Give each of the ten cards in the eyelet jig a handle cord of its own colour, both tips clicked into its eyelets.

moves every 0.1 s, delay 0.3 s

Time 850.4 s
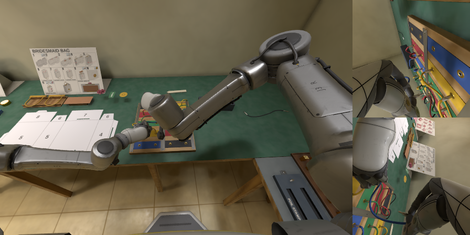C548 R480604358528566569409496540000t518543622i519559623m507549568r489546560e570542337 L455631352487540591401500486000t519456622i519438624m507452570r489454562e359577283 E498549

R508535479507494496500t499510495e497530498 L498517484497500500500t501494498r500500501
R504525481505496498500t499510495 L500514489498500500500
R501515487502498499500t499510495 L501509494
Rt499510495 L501503497m500500499
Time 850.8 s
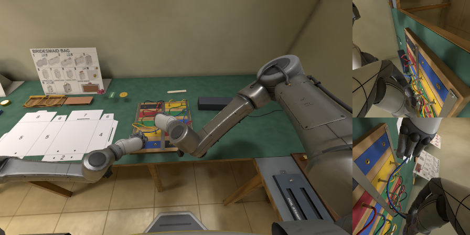C548 R489625354521551583403499525000t518543622i519559623m507549568r489546560e574559335 L451638340487547587401500486000t519456622i519438624m507452570r489454562e355578275 E498549

Rt499510495
R501499500500500500500t499510496
Rt499510496
Rt499510495 L502500499
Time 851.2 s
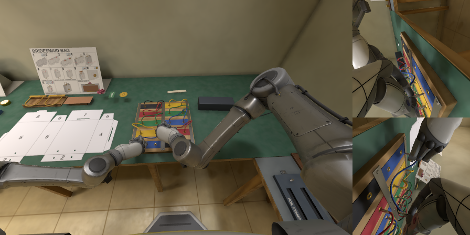C548 R490631350520549585403500523000t518543622i519559623m507549568r489546560e573563335 L451641338487548587401499486000t519456622i519438624m507452570r489454562e356580275 E498549

Rt499510495 L502503500
Rt499510495 L501505500
Rt499510495 L501505500
Rt499510495 L501504499e501501503
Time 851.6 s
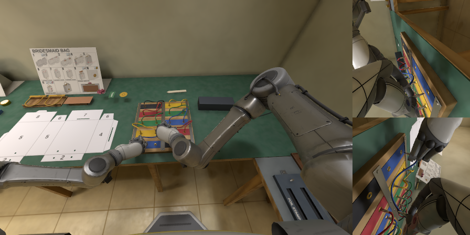C548 R490631350520549585403500523000t518544622i519559623m507549568r489546560e574563335 L451642338487548587401499486000t519456622i519438624m507452569r489454563e356580275 E498549

Rt499510495 L501502498
Rt499510495 L500502497
Rt499510496 L500502496i501506497r500500499
Rt499510496 L500501496t500493497i501507496m500499499
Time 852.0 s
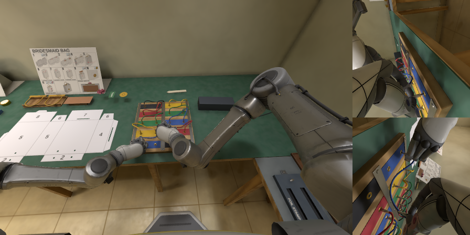C548 R490631350520549585403500523000t518543622i519559623m507549568r489546560e574563335 L451644338487548587401499486000t519456622i519438624m507452569r489454563e356581275 E498549

R501499499t499510495 Lt501492497i502508496r500500498
Rt499510495 Lt501491497i502509496
Rt499510495 Lt501490496i502510496
Rt499510495 Lt501490496m500500499
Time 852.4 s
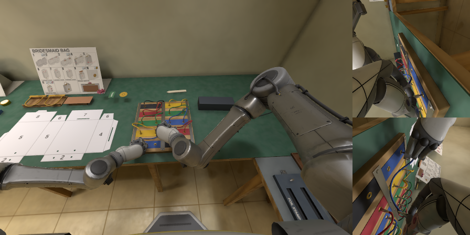C548 R490630350520549585403500523000t518544622i519559623m507549568r489546560e573563335 L451644337487548587401499486000t519456622i519439623m507452569r489454562e356581275 E498549

Rt499510495 Lt501491496
Rt499510495 L500500499t501490496
Rt499510495 Lt502484492i502514492m500500501
Rt499510496 Lt502482491i503516491
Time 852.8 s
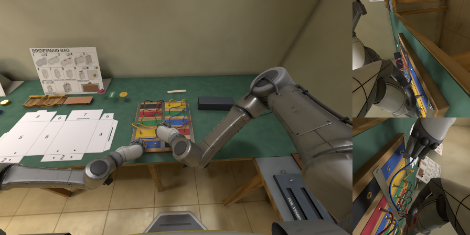C548 R490630350520549585403500523000t518543622i519559623m507549568r489546560e574563335 L451644337487548587401499486000t519455622i520440623m507451568r489454560e356581275 E498549

Rt499510496 L501501499t502481491i503517491
Rt499510495 L501502498t502481491m500500499
Rt499510495 L501503498t502481491
Rt499510495 Lt502482490i502517489
